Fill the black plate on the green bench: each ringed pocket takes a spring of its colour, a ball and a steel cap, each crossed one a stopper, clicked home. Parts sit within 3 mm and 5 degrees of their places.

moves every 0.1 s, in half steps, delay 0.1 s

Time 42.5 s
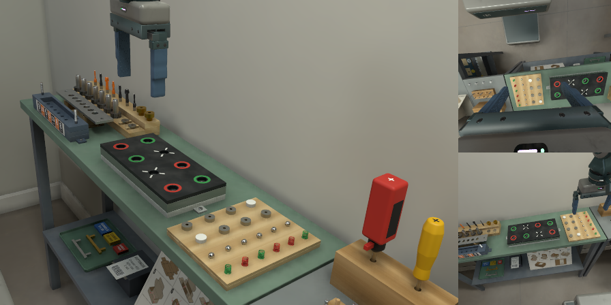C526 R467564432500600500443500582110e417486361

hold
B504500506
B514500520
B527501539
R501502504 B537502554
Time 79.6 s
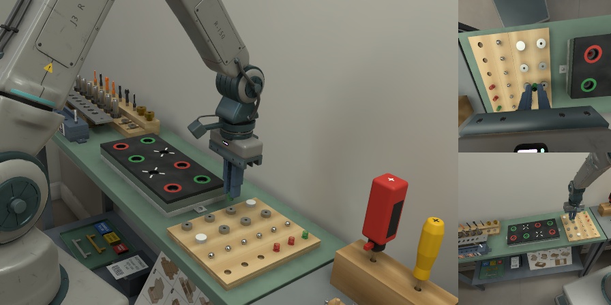C526 R504627463500600500441500581011e460503421

R453502592
R453502589
R456504582
R468508566
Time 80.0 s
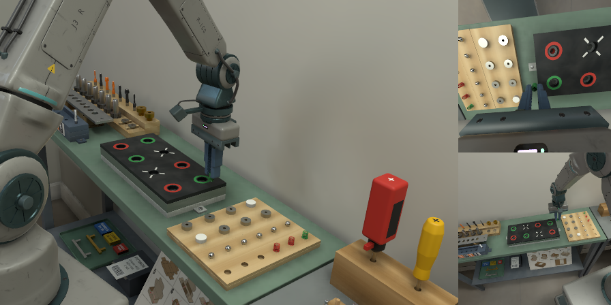C526 R494627483500600500441500581011e455508430

R478512546
R489516525
R495514510
R498510504
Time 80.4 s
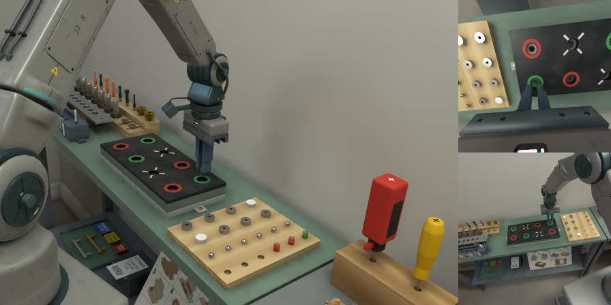C526 R491630490500600500441500581011e455511435

R500506500
hold
hold
hold
hold
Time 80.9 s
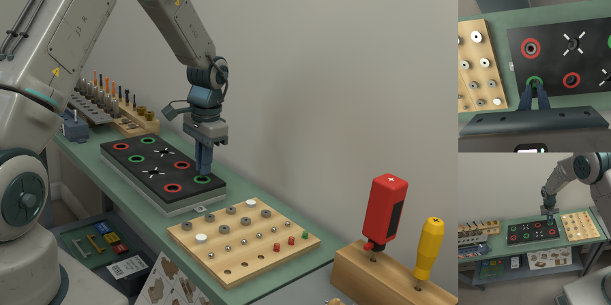C526 R491631490500600500441500581011e455512435

hold
R499506498
R499512498
R500514500
R500514500
R500512500
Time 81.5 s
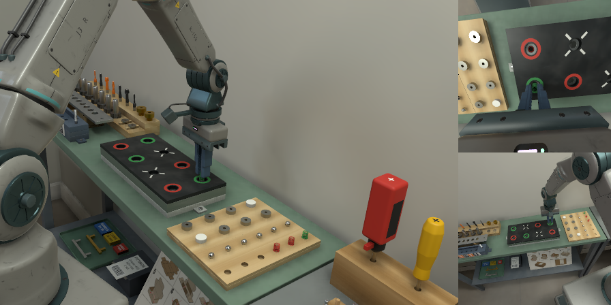C526 R491634489500600500441500581011e456513436

R500508500
R500504500
R500504500
hold
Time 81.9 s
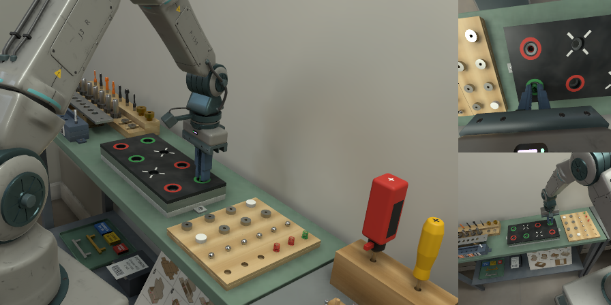C526 R491635489500600500441500581011e456514437

hold
hold
R500500500500500500515
hold
hold
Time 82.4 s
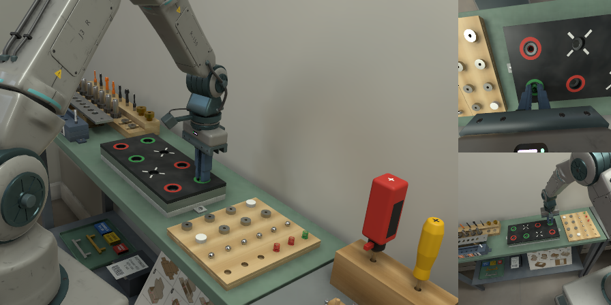C526 R491636489500600500441500581026e456514437

hold
hold
hold
R502492499
R502484496
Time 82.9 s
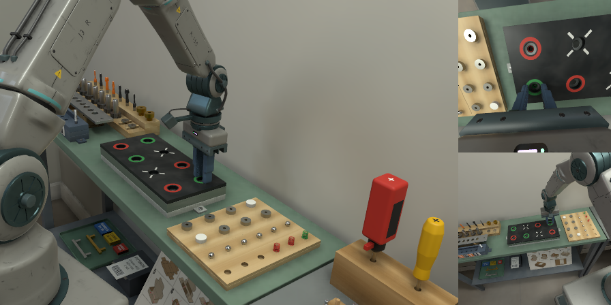C526 R491636489500600500441500581026e456514437

R511478484
R523478465
R542484442
R557492424
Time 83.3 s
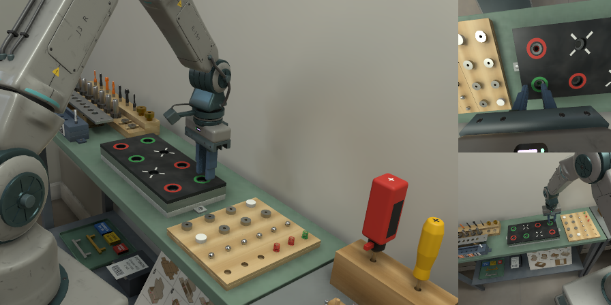C526 R495631484500600500441500581026e458510432

R561498414
R561500414
R561500414
R562500413
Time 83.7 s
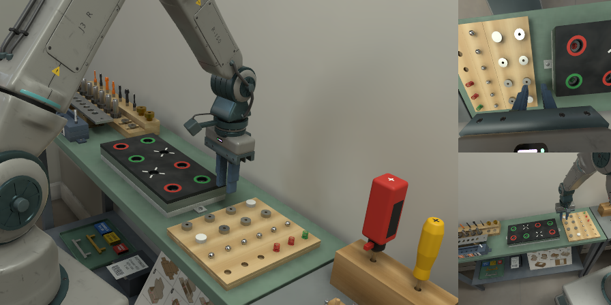C526 R508631466500600500441500581026e465506423

R561500414
R561500414
R558502418e528500469
R555504425
